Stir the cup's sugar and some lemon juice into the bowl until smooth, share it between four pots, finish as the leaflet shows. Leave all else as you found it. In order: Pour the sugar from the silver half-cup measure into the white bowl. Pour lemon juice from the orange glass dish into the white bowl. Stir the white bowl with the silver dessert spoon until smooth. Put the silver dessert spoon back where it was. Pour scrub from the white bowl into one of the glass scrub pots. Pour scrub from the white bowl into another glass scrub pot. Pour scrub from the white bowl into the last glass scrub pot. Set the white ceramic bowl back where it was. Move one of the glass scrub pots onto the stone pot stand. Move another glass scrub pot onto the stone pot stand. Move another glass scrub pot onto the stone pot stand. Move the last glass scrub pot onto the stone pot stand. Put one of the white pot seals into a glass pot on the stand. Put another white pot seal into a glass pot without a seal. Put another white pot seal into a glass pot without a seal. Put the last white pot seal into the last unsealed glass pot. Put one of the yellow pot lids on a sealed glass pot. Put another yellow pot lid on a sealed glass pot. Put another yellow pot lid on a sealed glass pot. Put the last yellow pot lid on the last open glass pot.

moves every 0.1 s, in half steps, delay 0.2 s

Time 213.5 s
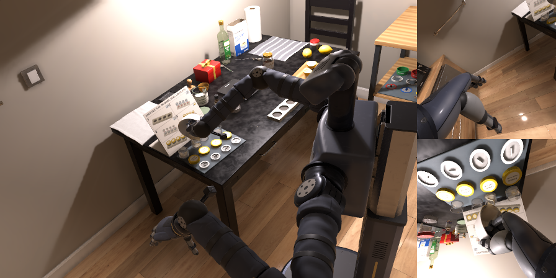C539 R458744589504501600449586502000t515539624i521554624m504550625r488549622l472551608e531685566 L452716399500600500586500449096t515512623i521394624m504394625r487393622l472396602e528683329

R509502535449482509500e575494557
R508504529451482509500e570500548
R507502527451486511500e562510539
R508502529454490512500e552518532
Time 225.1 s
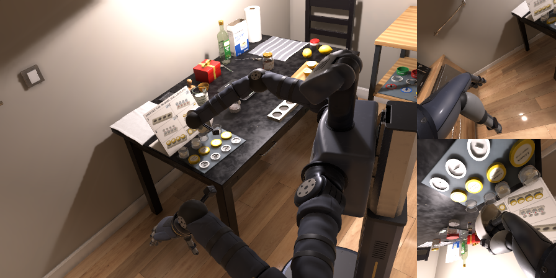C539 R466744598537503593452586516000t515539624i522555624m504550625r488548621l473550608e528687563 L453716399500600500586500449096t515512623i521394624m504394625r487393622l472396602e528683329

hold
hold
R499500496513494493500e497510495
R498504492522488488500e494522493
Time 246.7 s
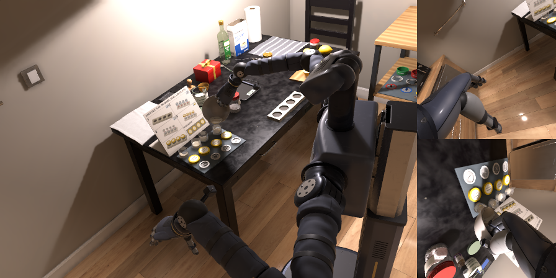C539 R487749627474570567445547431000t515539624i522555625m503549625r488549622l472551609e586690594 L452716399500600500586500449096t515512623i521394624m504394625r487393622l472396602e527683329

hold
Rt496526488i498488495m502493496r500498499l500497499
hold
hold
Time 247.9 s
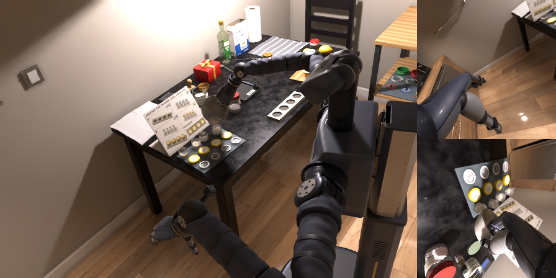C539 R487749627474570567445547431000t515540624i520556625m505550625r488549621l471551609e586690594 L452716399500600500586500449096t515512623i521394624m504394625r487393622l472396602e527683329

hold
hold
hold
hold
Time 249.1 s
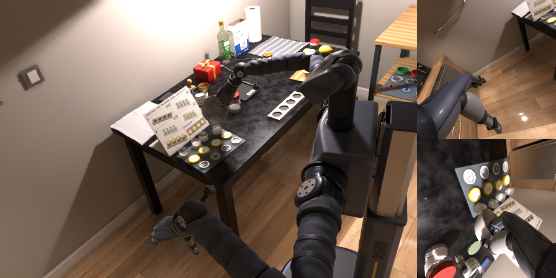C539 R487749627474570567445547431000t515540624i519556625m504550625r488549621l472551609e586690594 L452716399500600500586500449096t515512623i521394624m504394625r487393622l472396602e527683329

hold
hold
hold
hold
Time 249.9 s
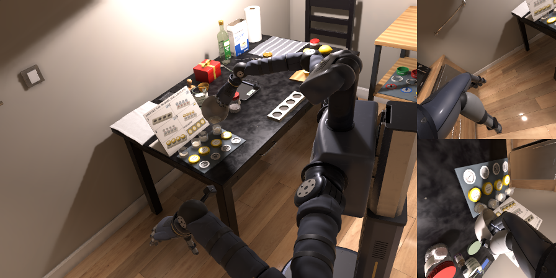C539 R487749627474570567445547431000t514540624i519556625m504550625r488549621l471551609e586690594 L452716399500600500586500449096t515512623i521394624m504394625r487393622l472396602e527683329

hold
hold
Rr500499500l502497499
hold
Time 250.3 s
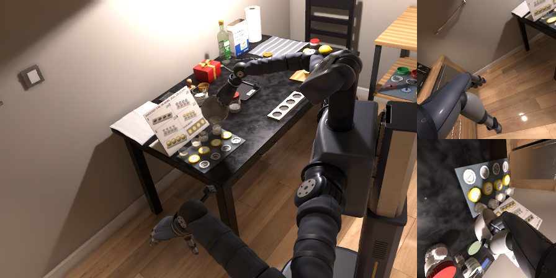C539 R487749627474570567445547431000t514540624i519556625m504550625r488549621l471551609e586690594 L452716399500600500586500449096t515512623i521394624m504394625r487393622l472396602e527683329

hold
hold
hold
hold
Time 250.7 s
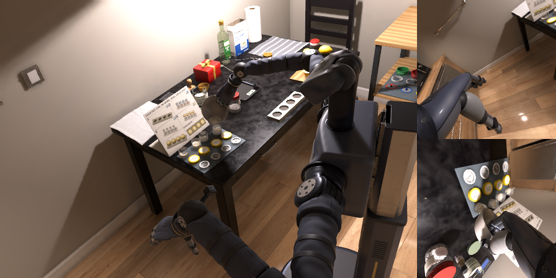C539 R487749627474570567445547431000t514540624i519556625m504550625r487549622l472551609e586690594 L452716399500600500586500449096t515512623i521394624m504394625r487393622l472396602e527683329

hold
hold
hold
hold
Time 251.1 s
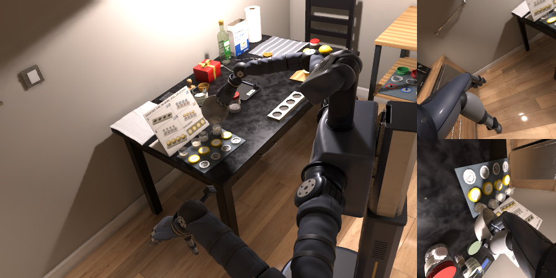C539 R487749627474570567445547431000t514540624i519556625m504550625r487549622l472551609e586690594 L452716399500600500586500449096t515512623i521394624m504394625r487393622l472396602e527683329

hold
hold
hold
hold
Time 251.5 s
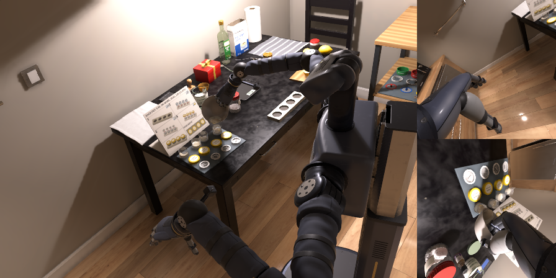C539 R487749627474570567445547431000t514540624i519556625m504550625r487549622l472551609e586690594 L452716399500600500586500449096t515512623i521394624m504394625r487393622l472396602e527683329

Re502510501
Re502522501 Le500500500
Re504528501 Le500500500
Re504530501 Le500500500
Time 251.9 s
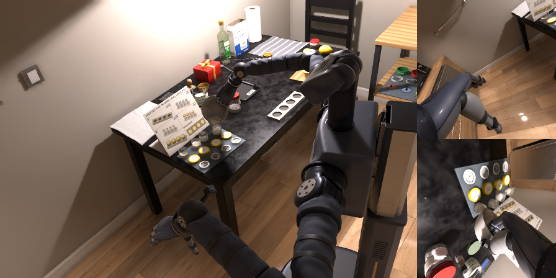C539 R487748627474570567445547431000t514540624i519556625m504550625r487549622l472551609e586692594 L452716399500600500586500449096t515512623i521394624m504394625r487393622l472396602e527683329

Re504528499
Re504528499
Re499532498
Re501530498
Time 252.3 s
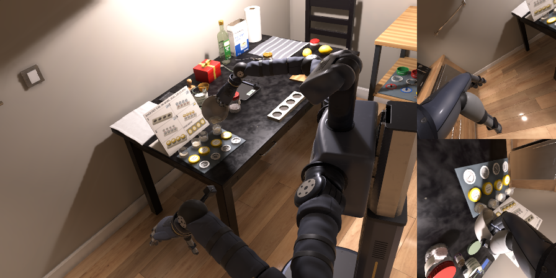C539 R487749627474570567445546431000t514540624i519556625m504550625r487549622l472551609e587698594 L452716399500600500586500449096t515512623i521394624m504394625r487393622l472396602e527684329

Re497530497
Re497532497
Re495534495
Re497534495
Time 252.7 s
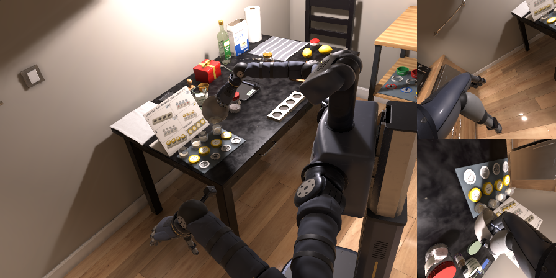C539 R487749627474570567445547431000t514540624i519556625m504550625r487549622l472551609e586703594 L453716399500600500586500448096t515512623i521394624m504394625r487393622l472396602e527683329

Re494534493
Re492536492
Re491536490
Re489538489
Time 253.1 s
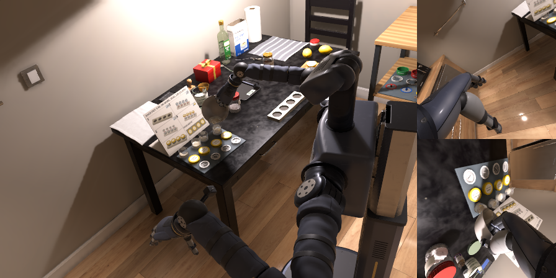C539 R487749627474570567445546431000t514540624i519556625m504550625r487549622l472551609e585711592 L452716399500600500586500449096t515512623i521394624m504394625r487393622l472396602e527683329

Re486540487
Re486540485
Re481540482
R504490499499502502500e485536483
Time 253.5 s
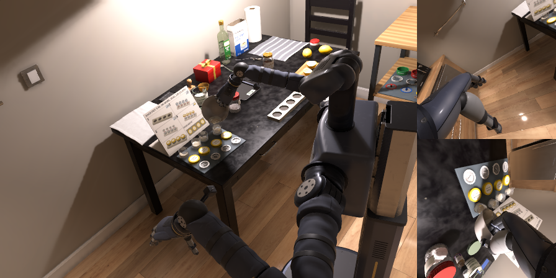C539 R487749627474570567445546431000t514540624i519556625m504550625r487549622l472551609e583719590 L453716399500600500586500449096t515512623i521394624m504394625r487393622l472396602e527683329

R510480497493506506500e498518492
R521484494488512509500
R531500492481518513500
R537514490477522516500
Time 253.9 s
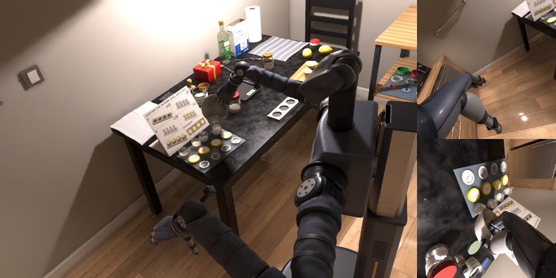C539 R488747627474571566443544431000t514540624i519556625m504550625r487549622l472551609e581726587 L452716399500600500586500449096t515512623i521394624m504394625r487393622l472396602e527683329

R537516490477522516500
R539516490477522516500
R537516490475522517500 L501500498
R537516490475522517500
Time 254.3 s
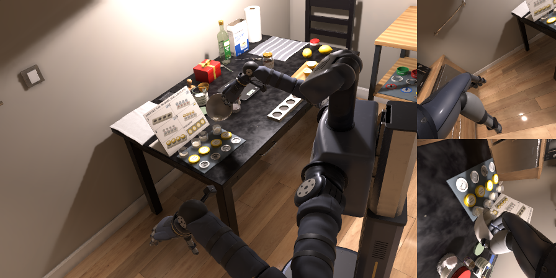C539 R496749625476578558429527435000t514540624i519556625m504550625r487549622l472551609e591728587 L453716399500600500586500448096t515512623i521394624m504394625r487393622l472396602e527683329

R539516492477522516500 L500500500
R539516492477522516500
R537516490477520514500
R537518490475520515500i501485494m500495497l501497498
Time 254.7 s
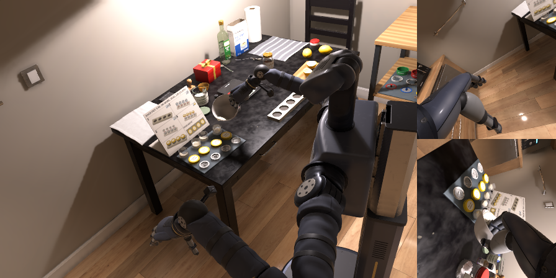C539 R504753623475584548417506445000t514540624i519556625m504550625r487549622l472551609e603731585 L453716399500600500586500448096t515512623i521394624m504394625r487393622l472396602e528683329

R539518492475522517500
R539518492477522516500
R539516490477522516500
R539516490477522516500i499486494m501495498r500499500
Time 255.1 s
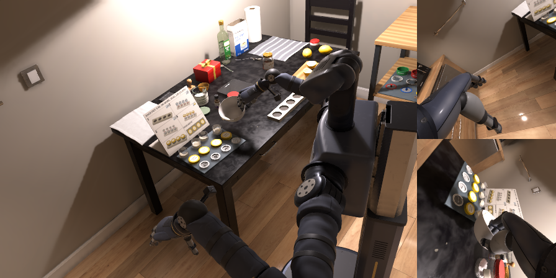C539 R512758620472589536409487460000t515540624i521557625m504550625r487549622l472551609e613737579 L452716399500600500586500449096t515512623i521394624m504394625r487393622l472396602e527683329

R539518492477522514500
R539520492477522514500
R537520492477522516500t497524489i500485494r500501500
R535530491479520516500
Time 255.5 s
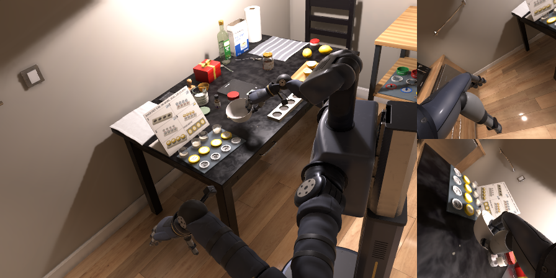C539 R521762618466591524406470482000t515540624i520557625m504550625r487549622l472551609e622747567 L452716399500600500586500449096t515512623i521394624m504394625r487393622l472396602e527683329

R531542492481518513500
R521542494487512507500m500496498r501496498
R510534497
R502524499499500504500
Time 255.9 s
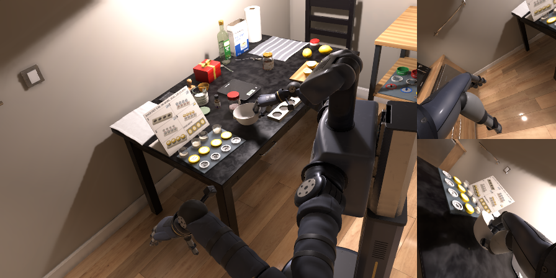C539 R528770616459590516409459501000t515540624i521557625m504550625r487550622l472551609e626754557 L453716399500600500586500449096t515512623i521394624m504394625r487393622l472396602e527683329

R500516500498500509500
R502508499498502509500
hold
hold
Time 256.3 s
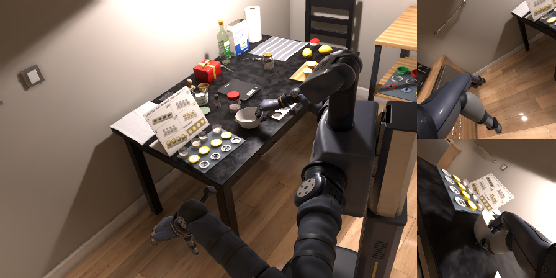C539 R529775616457589515410456502000t515540624i521557625m504550625r488548621l472551608e625756555 L452716399500600500586500449096t515512623i521394624m504394625r487393622l472396602e527683329

hold
R500500500t497520491i500487495m500497498
R500500500498500501500t498509497i500495498m500499499r500499499l500499500
Rt500499500i500501500m500501500r500501500l500501500
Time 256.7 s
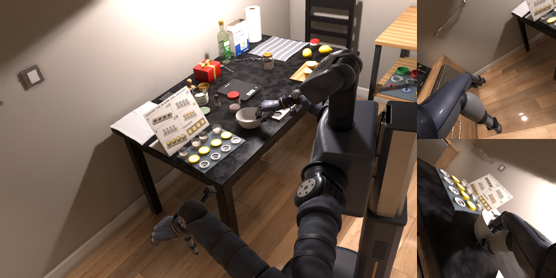C539 R529775616455588515411454503000t515540624i521557625m504550625r488548621l473550608e625757554 L452716399500600500586500449096t515512623i521394624m504394625r487393622l472396602e527683329

Rt500498500i500502500m500502500r500502500l499502500
Rt499497500i500503500m500503500r500504500l498504500
Rt499497499i500504500m500504500r500505500l499504500
Rt499490500i500510500m500511500r500515501l499513500
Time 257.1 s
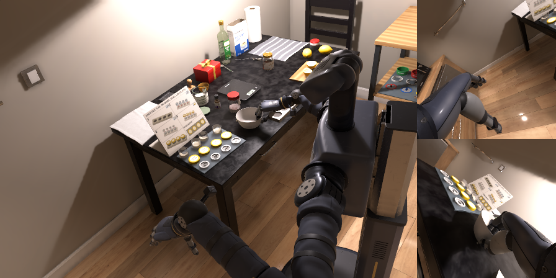C539 R529775616455588514411454503003t516537624i521559625m504551625r488549621l473552609e625757554 L453716399500600500586500449096t515512623i521394624m504394625r487393622l472396602e527683329

Rt499480500i500517500m500522501r500524501l499518501
Rt500484500i500512500m500519500r500519500l500516501
Rt500491500i500506500l500511500
Rr500503499l501507500
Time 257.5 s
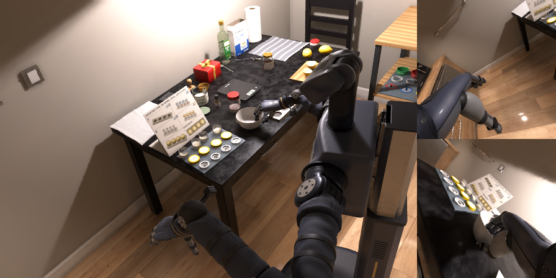C539 R529775616455588514411454504031t515524624i521572625m504567626r488568622l471567609e625757554 L453716399500600500586500449096t515512623i521394624m504394625r487393622l472396602e527683329

Rr500501500
Rt500501500
hold
hold
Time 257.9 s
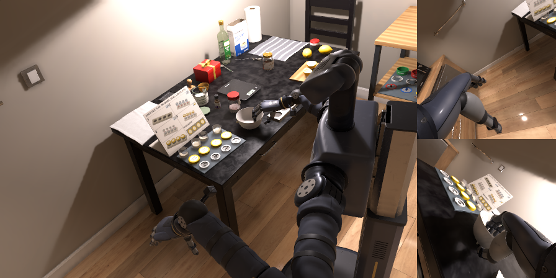C539 R529775616455588514411454504041t515519624i521575625m504575625r488574621l472577610e625757554 L453716399500600500586500449096t515512623i521394624m504394625r487393622l472396602e527683329

hold
hold
hold
hold
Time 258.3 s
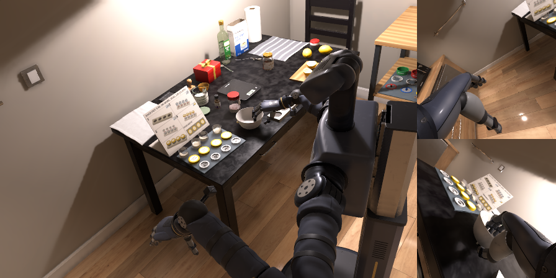C539 R529775616455588514411454504040t515519624i521575625m504575625r488575622l472577610e625757554 L453716399500600500586500449096t515512623i521394624m504394625r487393622l472396602e527683329

R502490499
R505478497
R509466496
R511458495
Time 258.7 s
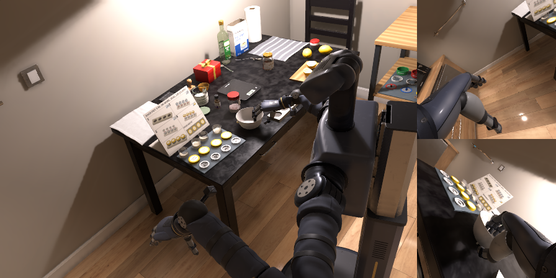C539 R529774615455588514411454503040t515519624i521575625m504575625r488575622l472577610e626756554 L452716399500600500586500449096t515512623i521394624m504394625r487393622l472396602e527683329

R511454495
R511454495
R511462495
R509472496
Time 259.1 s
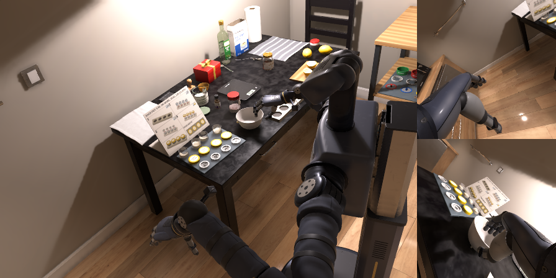C539 R532764614455588514411454504040t515519624i521575625m504575625r488575622l472577610e629753556 L453716399500600500586500449096t515512623i521394624m504394625r487393622l472396602e527683329

R503484497
hold
hold
hold
